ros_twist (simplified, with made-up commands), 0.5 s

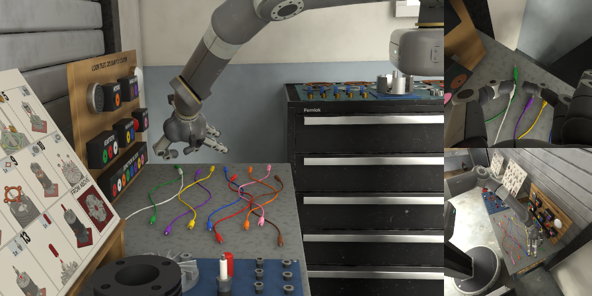R 704 -176 54, 31 -58 -75, -81 -58 12, 15, tips 0 -20 158, 30 124 158, 0 18 160, -30 124 158. Base. Camera 275 1131 411, 22 -94 -24, -97 -22 -3

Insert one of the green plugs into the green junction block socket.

twist: {linear: {x: 0.020, y: -0.027, z: -0.020}, angular: {x: 0.00, y: 0.00, z: 0.10}}
gripper: {position: 0.015}
thumb: {thumb_x: 0.000, thumb_y: 0.000, thumb_z: 0.000}
index: {index_x: 0.000, index_y: 0.000, index_z: 0.000}
middle: {middle_x: 0.000, middle_y: 0.000, middle_z: 0.000}
ring: {ring_x: 0.000, ring_y: 0.000, ring_z: 0.000}
cmd_vel: {linear: {x: 0.000, y: 0.000}, angular: {z: 0.000}}
